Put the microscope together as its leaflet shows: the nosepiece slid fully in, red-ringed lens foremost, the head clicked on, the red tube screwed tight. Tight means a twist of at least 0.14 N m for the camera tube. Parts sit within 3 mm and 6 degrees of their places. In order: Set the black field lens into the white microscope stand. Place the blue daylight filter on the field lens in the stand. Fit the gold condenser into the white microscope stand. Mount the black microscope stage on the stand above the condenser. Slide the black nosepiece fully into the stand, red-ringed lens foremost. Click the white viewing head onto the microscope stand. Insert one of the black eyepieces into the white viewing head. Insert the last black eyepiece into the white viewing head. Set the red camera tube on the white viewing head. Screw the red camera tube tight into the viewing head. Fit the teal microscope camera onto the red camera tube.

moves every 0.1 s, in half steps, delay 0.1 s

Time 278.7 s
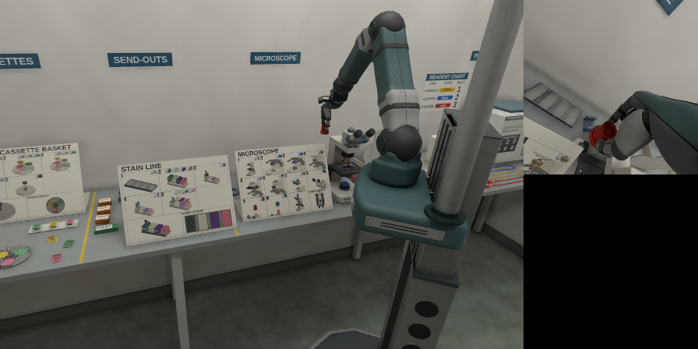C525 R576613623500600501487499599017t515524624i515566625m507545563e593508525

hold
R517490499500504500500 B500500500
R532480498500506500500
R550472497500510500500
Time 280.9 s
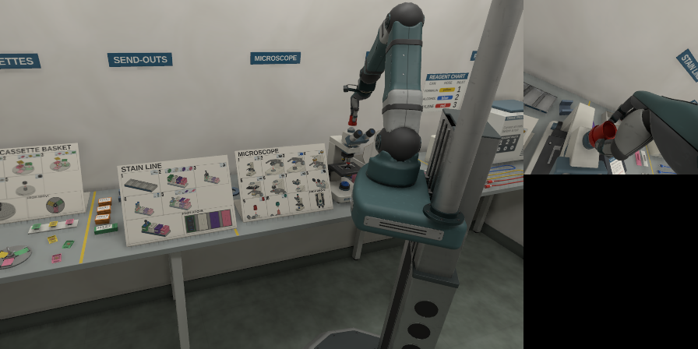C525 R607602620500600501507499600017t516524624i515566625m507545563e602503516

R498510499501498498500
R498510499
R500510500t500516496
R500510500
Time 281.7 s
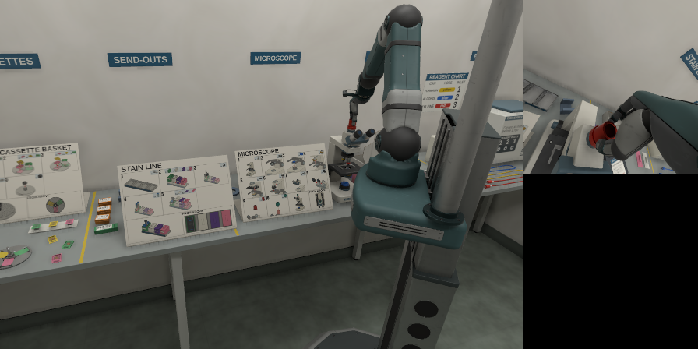C525 R607606620501600501507499600017t515524624i515566625m507545563e602504518

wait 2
Ri502485496m500500501
Rt500501499i500499499m500500502
Rt500495500i501505500
Rt495496500i504504500m500500503
Rt489500500i511500500
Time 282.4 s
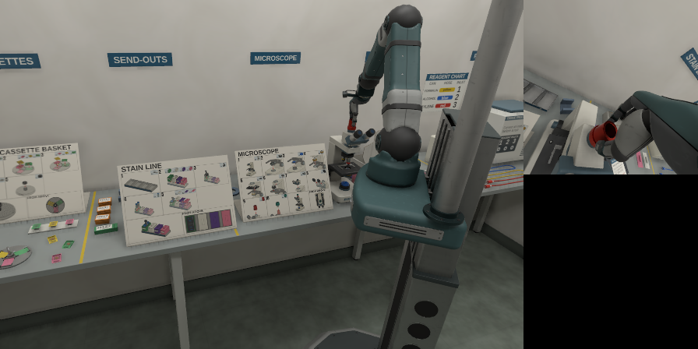C525 R607606620501600501507499600022t512520624i518570626m507545566e602504518

Rt484506500i515494500m500500502
Rt485509500i513492500m500500502
Rt494510500i506491500
Rt504512500i497488498
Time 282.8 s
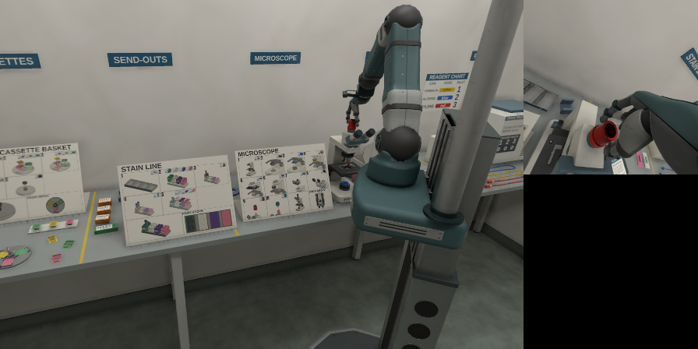C525 R607606620501600501507499600011t496528624i533562626m507545568e602504518

Rt512515499i492484496m500500501
Rt515510500i492487496
Rt514509499
Rt514509499i491488495
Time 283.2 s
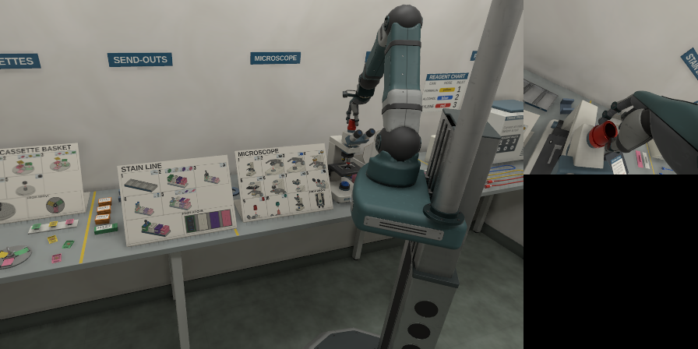C525 R607606620501600501507499600007t500530625i531559626m507545569e602504518

Rt514511497i491488494m500500501
Rt514512497i491487494
Rt515514496i492487494
Rt514515495i493485494
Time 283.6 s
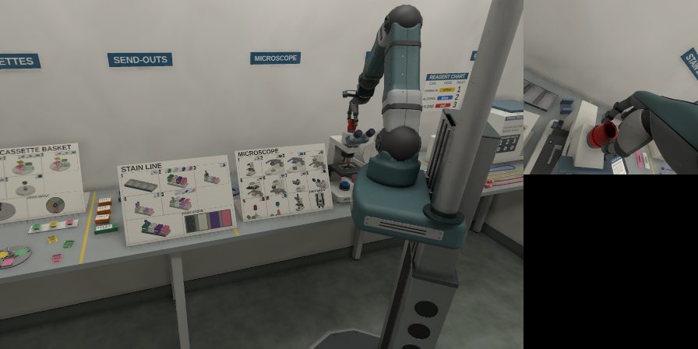C525 R607606620501600501507499600014t508525625i522565626m507545570e602504518

Rt513517495i494484494
Rt511518495
Rt505500500i498501500
Rt502498499i500503500
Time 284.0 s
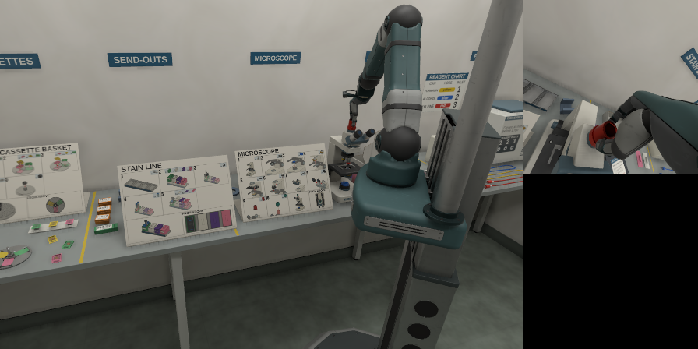C525 R607606620501600501507499600017t515524625i515566626m507545570e602504518

Rt501495499i499504500
Rt498497500i501503500
Rt491499500i508501500
Rt484504500i515496500
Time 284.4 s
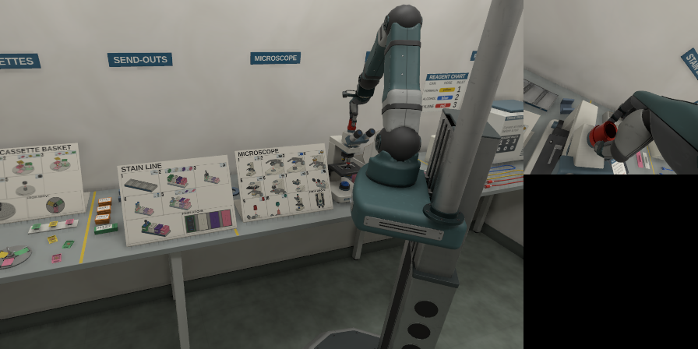C525 R607606620501600501507499600023t513520624i517570626m507545570e602504518

Rt483508500i517492500
Rt489509500i510491500
Rt500512500i501489499
Rt509515499i493485496
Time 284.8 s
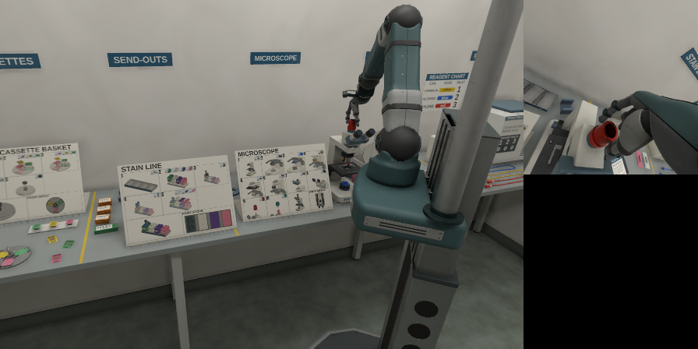C525 R607606620501600501507499600008t497530624i533560626m507545570e602504518

Rt512516498i490484494
Rt514510499i492488495
Rt514509499i492488495
Rt515510498i492488495
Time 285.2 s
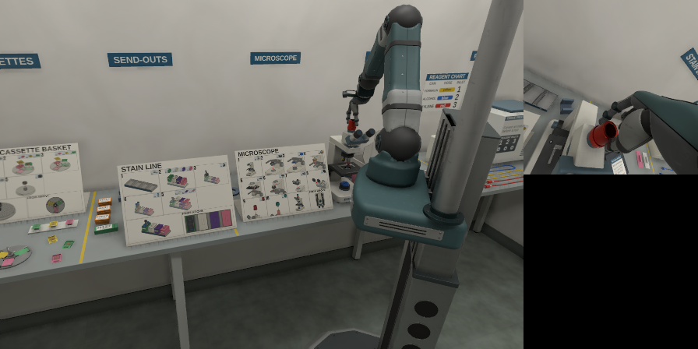C525 R607606620501600501507499600007t501530624i530560626m507545570e602504518

Rt515511497i492488494
Rt515513496i492487494
Rt515514495i492486494
Rt514516495i492485494
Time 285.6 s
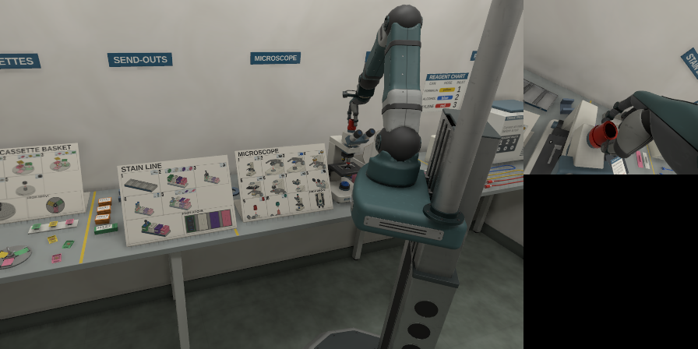C525 R607606620501600501507499600014t507525624i523564626m507545570e602504518

Rt513517495i495484495
hold
Rt503499500i498502500
Rt502496500i499504500
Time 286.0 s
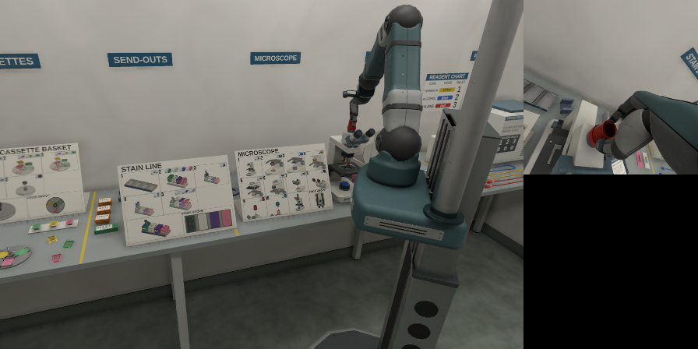C525 R607606620501600501507499600019t515523624i515567626m507545570e602504518

Rt500496500i499504500
Rt494498500i505502500
Rt486501500i512498500
Rt482506499i517494499
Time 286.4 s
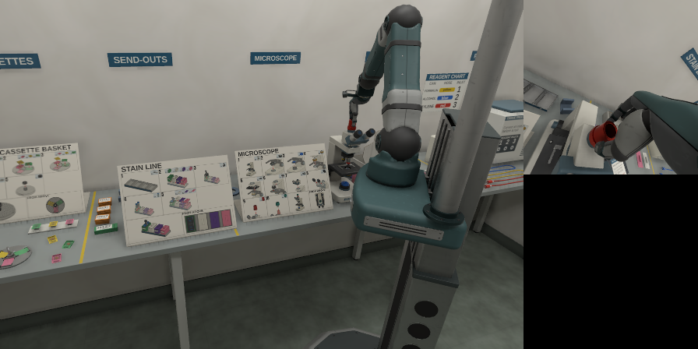C525 R607606620501600501507499600022t509520624i520570626m507545570e602504518

Rt485509499i513492499
Rt495511500i505490499
Rt506514500i496487498
Rt512516499i491484496
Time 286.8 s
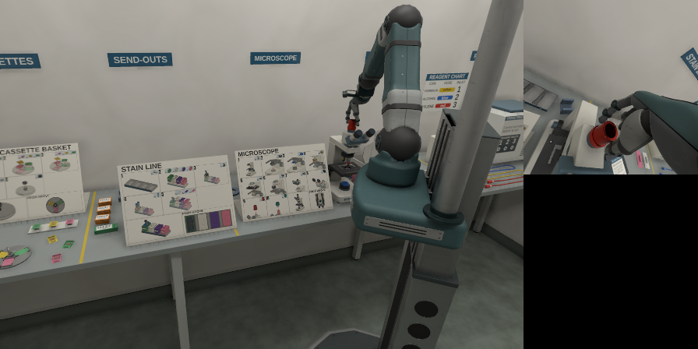C525 R607606620501600501507499600005t498532624i532559625m507545570e602504518

Rt515510499i492487496
hold
Rt514509499i492488495
Rt514511497i491488494
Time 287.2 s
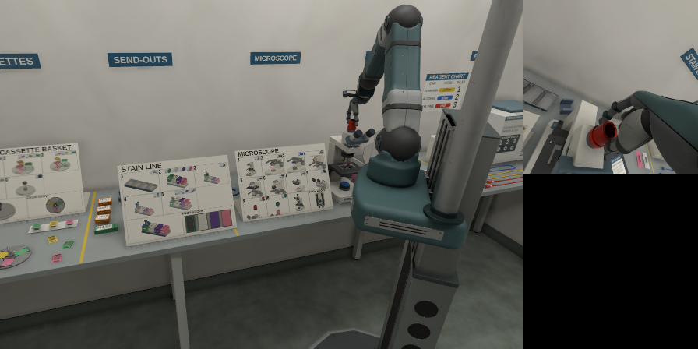C525 R607606620501600501507498600008t501529624i530560626m507545570e602504518

Rt515512497i491488494
Rt515513496i492487494
Rt515515495i494485494
Rt513517495i495484495
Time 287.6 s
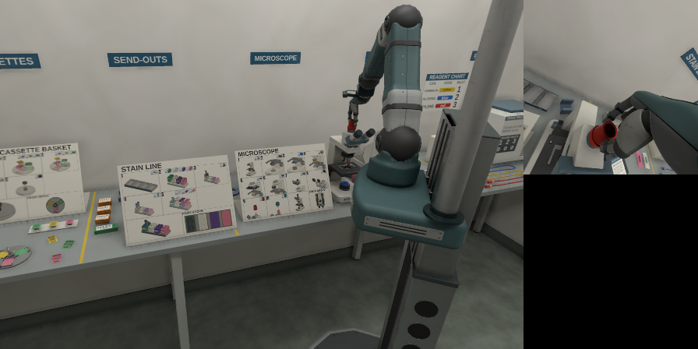C525 R607606620501600501507499600016t511525624i519565626m507545570e602504518

Rt511518495
Rt505500500i497501500
Rt503497500i499503500
Rt501495499i499504499
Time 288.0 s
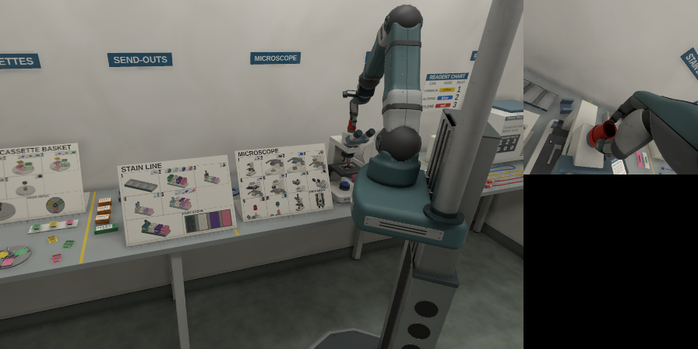C525 R607606620501600501507499600019t516523625i515568626m507545570e602504518

Rt497497499i502503499
Rt489500500i509500500
Rt483505500i516496500
Rt483509500i516492500
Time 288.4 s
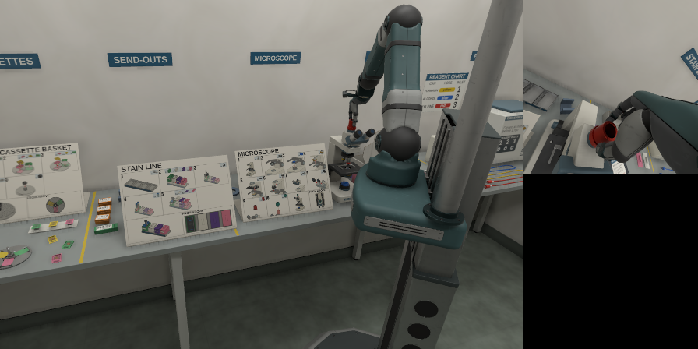C525 R607606620501600501507499600019t503523624i528568626m507545570e602504518

Rt491510500i509491500
Rt502512500i499488499
Rt511515499i492485496
Rt512515498i490484495
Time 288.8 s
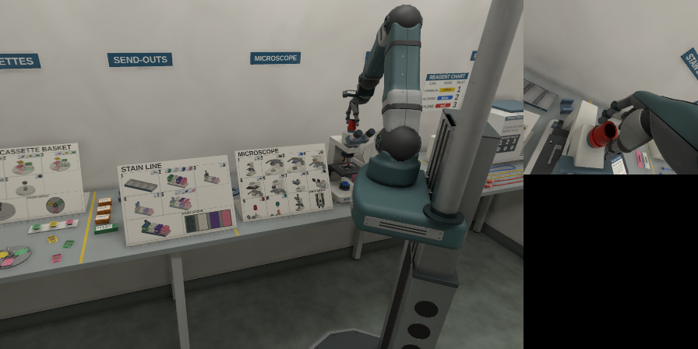C525 R607606620501600501507499600005t499532624i532559626m507545570e602504518

Rt514510499i492488495
Ri492488495
Rt515510498i492488495
Rt515511497i492487494
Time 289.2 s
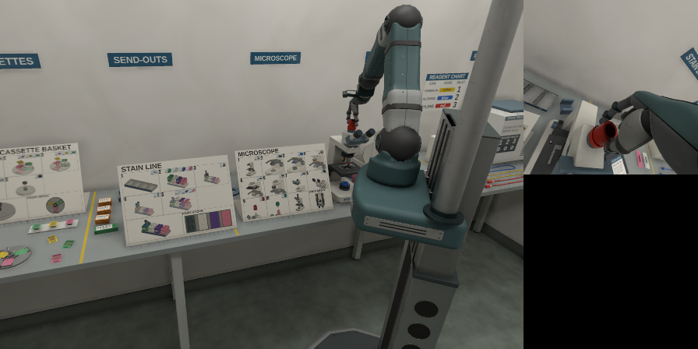C525 R607606620501600501507499600009t502529625i528561626m507545570e602504518

Rt515513496i492487494
Rt515514495i492486494
Rt514516495i493485494
Rt513518495
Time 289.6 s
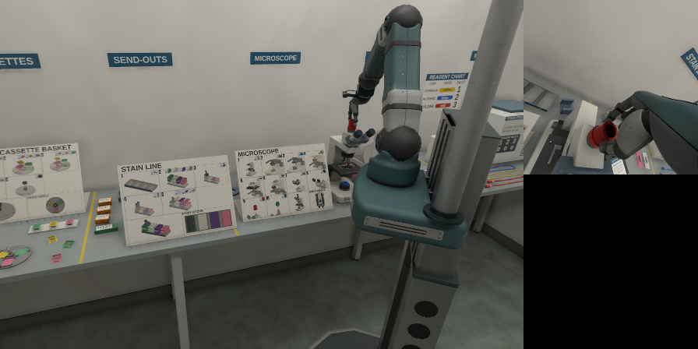C525 R607607620501600501507499600016t513524624i517566626m507545570e602504518

Ri499483495
Rt502498499i498502500
Rt501495499i499505500
Rt499496500i500504500
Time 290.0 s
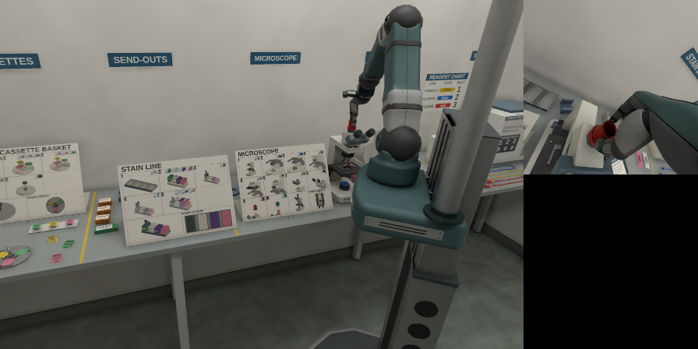C525 R607606620501600501507499600020t516522624i514568626m507545570e602504518

R500500500t493498500i507502500
Rt485503500i514497500
Rt482508500i517493500
Rt486510500i511491500
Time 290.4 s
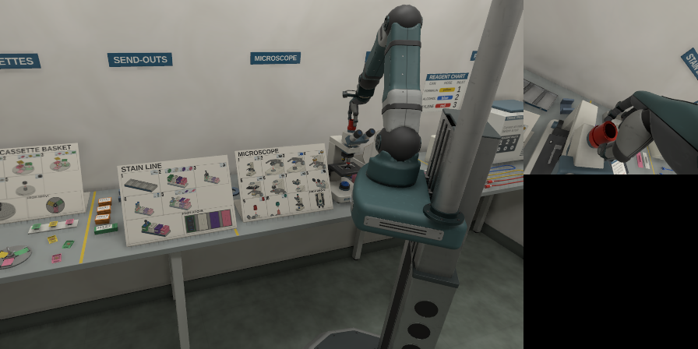C525 R607606620501600501507499600016t499524624i531566626m507545570e602504518

Rt497511500i503490499
Rt507514499i494486496
Rt513515498i491484495
Rt514509500i492488496
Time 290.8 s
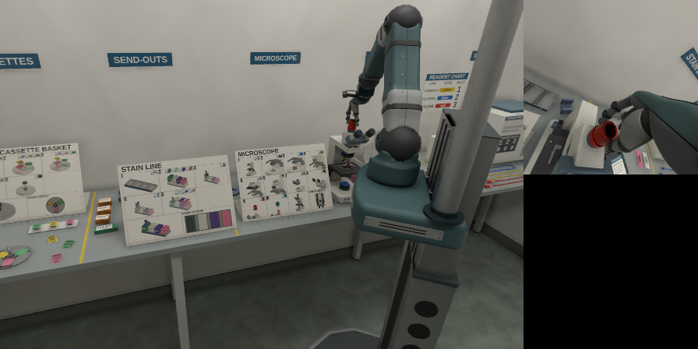C525 R607607620501600501507499600005t499532624i531559625m507545570e602504518

Rt514509499
Rt515510499i492488495
Rt515511497i492488494
Rt515512496i491487494
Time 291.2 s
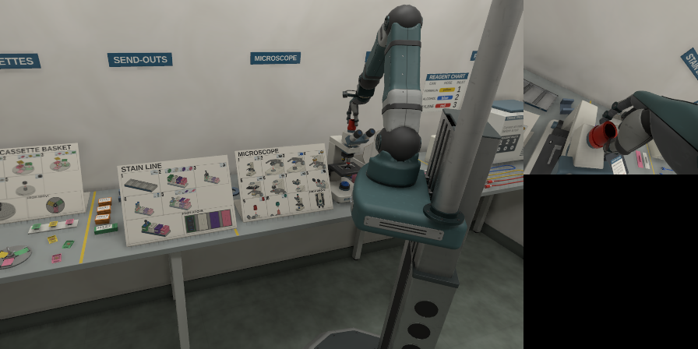C525 R607606620501600501507499600010t502528624i528561626m507545570e602504518

Rt515514495i492487494
Rt514515495i493485494
Rt513517495i495484495
Rt511518495
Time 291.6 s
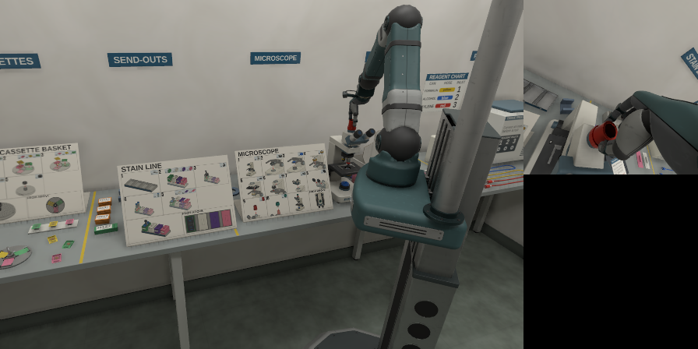C525 R607607620501600501507499600016t513524624i515566626m507545570e602504518

Rt504500500i498501500
Rt502496500i500504500
Rt501496500i499504500
Rt496497500i504503500
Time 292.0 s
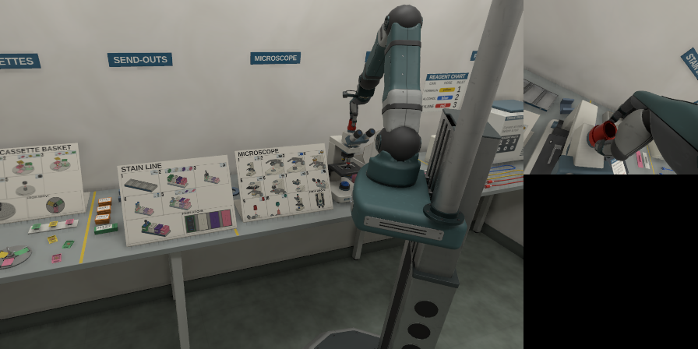C525 R607607620501600501507499600021t516521624i515569626m507545570e602504518

Rt488501500i511499500
Rt482506500i516494500
Rt484509500i515492500
Rt493510499i507491499
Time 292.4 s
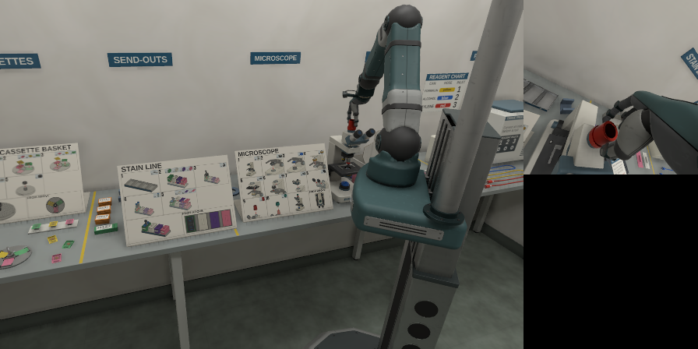C525 R607606620501600501507499600016t498524625i531565626m507545570e602504518

Rt504513499i497488497
Rt511515498i491484495
Rt515510500
hold
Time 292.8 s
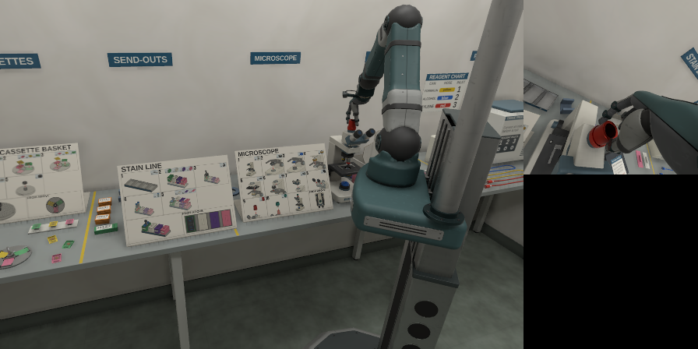C525 R607607620501600501507499600005t499532624i531559625m507545570e602504518

Rt514509499i492488496
Rt514511498i491488495
Rt515512496i491487494
Rt515513496i492487494
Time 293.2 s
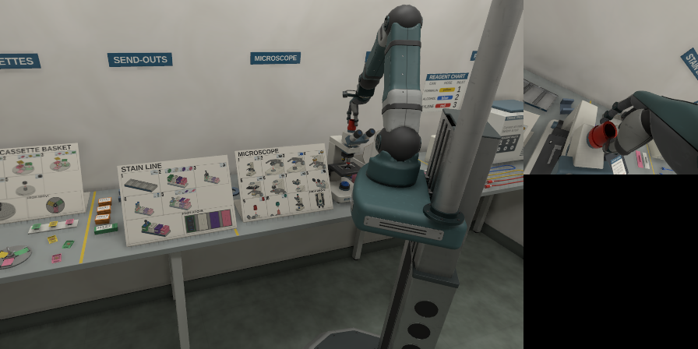C525 R607606620501600501507499600012t505527624i525563626m507545570e602504518

Rt515515495i493486494
Rt514516495i494485494
Ri496484495
Rt505500500i496501500
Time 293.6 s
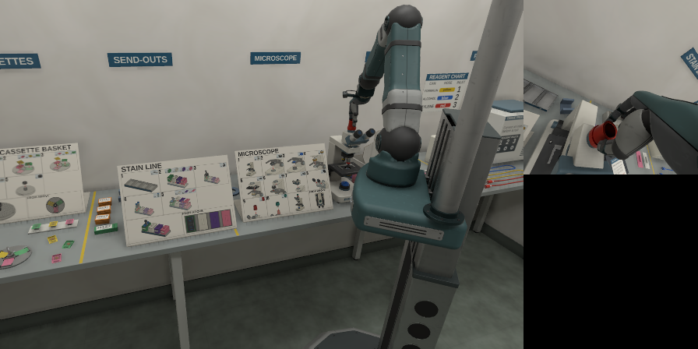C525 R607607620501600501507499600016t514524624i516565626m507545570e602504518

Rt502498499i498503500
Rt501496500i499505500
R500500500t498497500i501503500
Rt491499500i508501500
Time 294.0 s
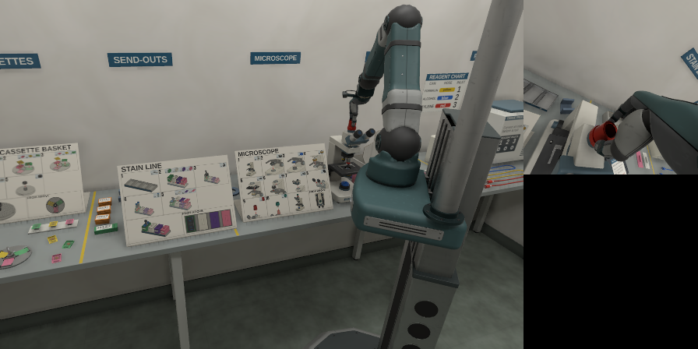C525 R606607620501600501507499600022t516521624i515570626m507545570e602504518

Rt484504500i515496500
Rt483508500i517492500
Rt489509500i510491500
Rt500511499i501489498
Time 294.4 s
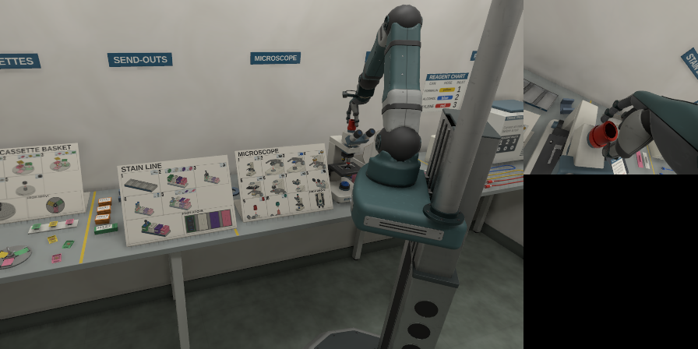C525 R607607620501600501507499600011t496528624i533562626m507545570e602504518

Rt509515499i493485496
Rt513516498i491484495
Rt514510500i492488496
Rt514509499i492488495
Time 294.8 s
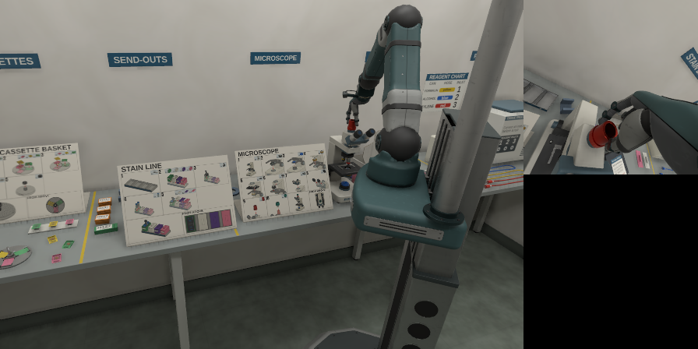C525 R607606620501600501507499600006t500531624i531559626m507545570e602504518

Rt514510498i491488494
Rt515511497i491487494
Rt515513496i491487494
Rt515514495i492486494
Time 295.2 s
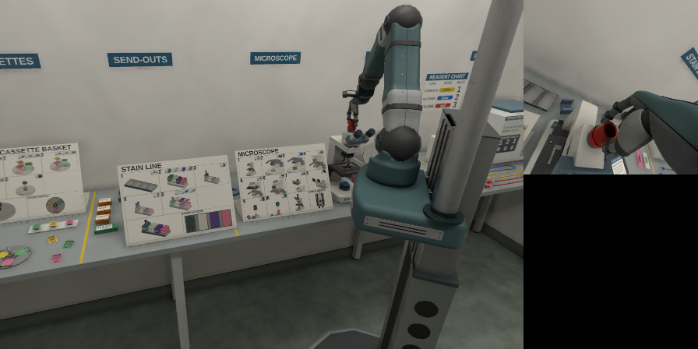C525 R607607620501600501507499600013t505526624i524563626m507545570e602504518

Rt514516495i494485494
Rt512518495i496484495
Rt510518495
Rt504499500i498501500
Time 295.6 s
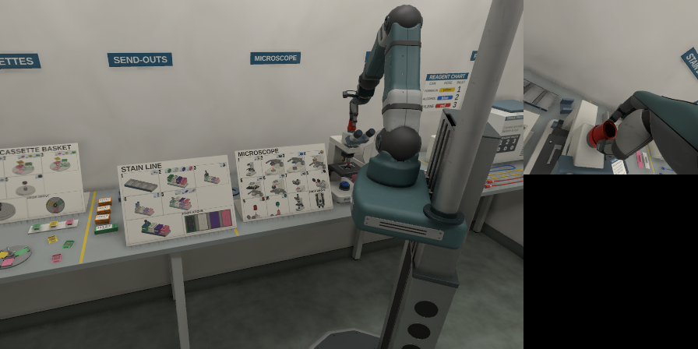C525 R607607620501600501507499600016t515524624i515566626m507545570e602504518

Rt501496500i499504500
Rt500495500i500504500
Rt494497499i505502499
Rt487501500i513498500
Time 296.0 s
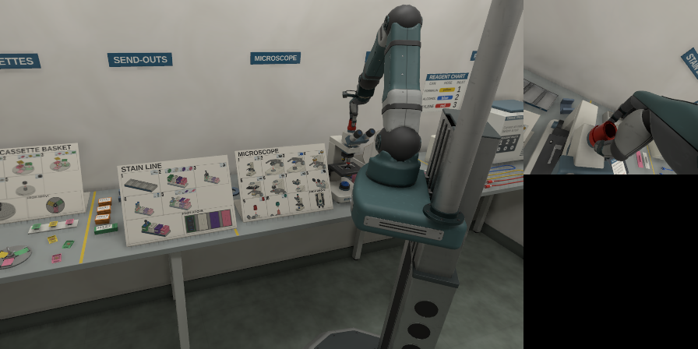C525 R607607620501600501507499600023t515520624i516570626m507545570e602504518

Rt482507500i517494500
Rt485509500i513492500
Rt495511500i505490499
Rt506514499i496487497
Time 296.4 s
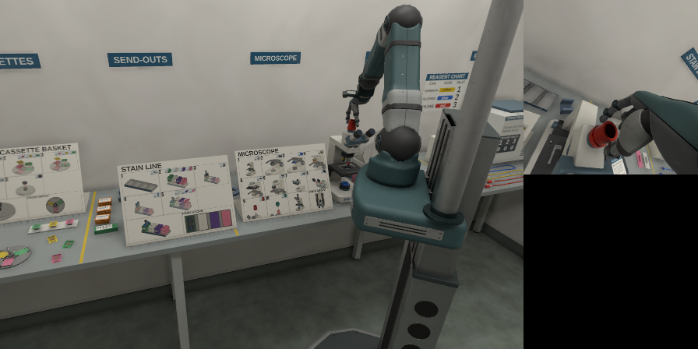C525 R607607620501600501507499600010t496528624i533562626m507545570e602504518

Rt512516498i491484495
Rt514510499
Rt514509499i492488496
Ri491488495
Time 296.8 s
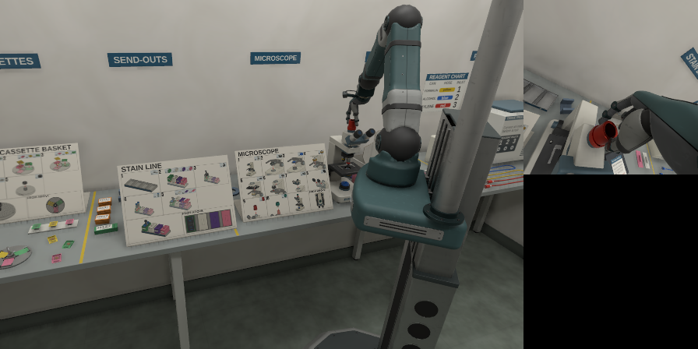C525 R607607620501600501507499600007t501530624i530559626m507545570e602504518

Rt514511498i491488495
Rt515512496i492488494
Rt515514495i492487494
Rt515515495i493486494
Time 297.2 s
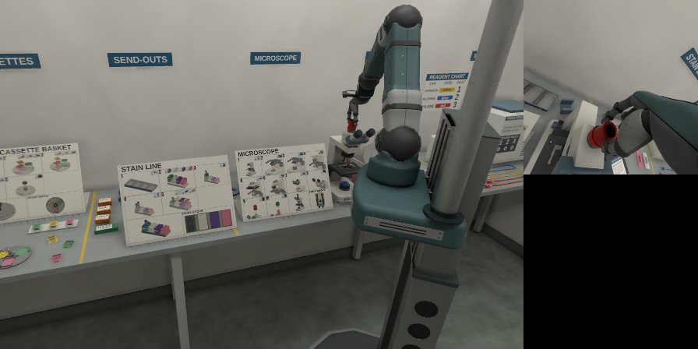C525 R607607620501600501507499600014t507526624i523564626m507545570e602504518

Rt513517495i494485495
Rt511518495
Rt504500500i497501500
Rt502497499i499503500
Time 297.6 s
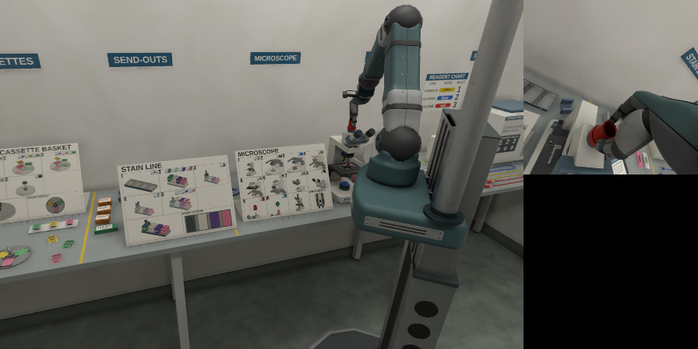C525 R607607620501600501507499600017t516524624i515566626m507545570e602504518

Rt501496500i499504500
Rt497497500i502503500
Rt489500500i509500500
Rt483505500i516495500
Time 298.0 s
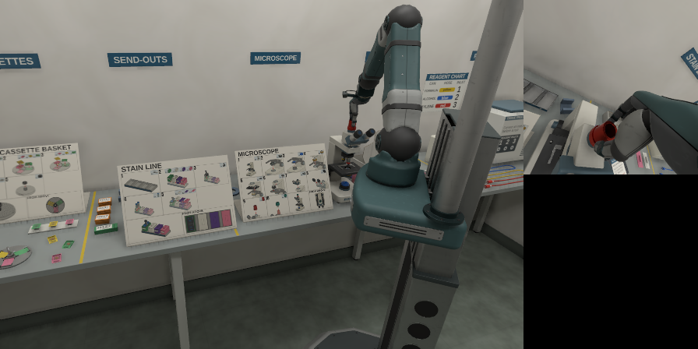C525 R607607620501600501507499600022t509520624i521570626m507545570e602504518

Rt483509500i516492500
Rt491510500i509491500
Rt502512499i499489498
Rt511515499i492485496
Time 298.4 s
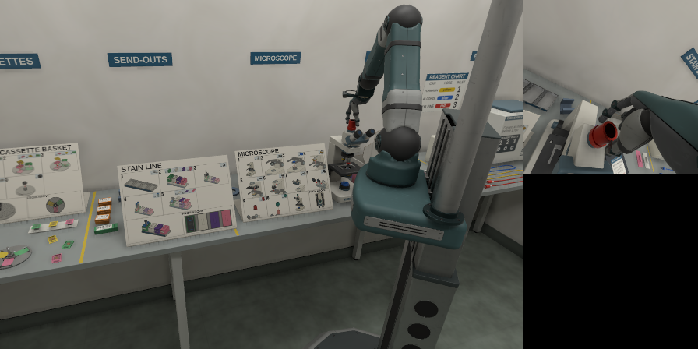C525 R607607620501600501507499600007t498531624i532560626m507545570e602504518

Rt512515498i490484495
Rt514509500i492488496
Rt514509499i492488495
Rt515510498
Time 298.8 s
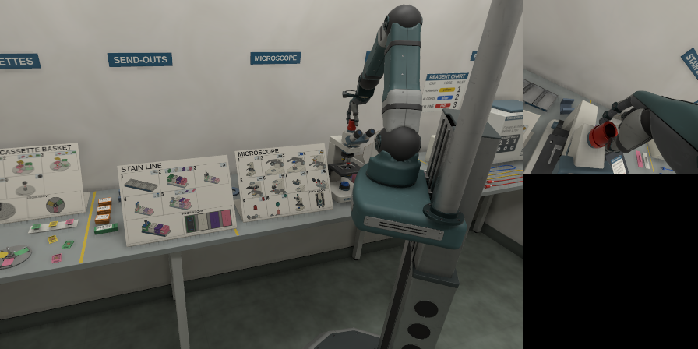C525 R607606620501600501507499600008t500530625i529561626m507545570e602504518

Rt515511497i492487494
Rt515513496i492487494
Rt515514495i492486494
Rt514516495i494485494
